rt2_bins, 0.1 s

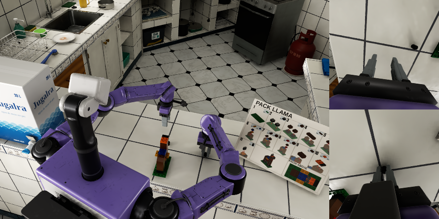R 603 -184 20, 0 0 -100, 26 -97 0, 15. L 655 80 72, 1 0 -100, -97 -26 -1, 42. Base. Camera -303 -459 1084, 66 38 -65, 51 -86 2

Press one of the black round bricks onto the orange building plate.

0 128 128 128 128 128 128 255 128 128 128 128 128 128 142 128 128 128
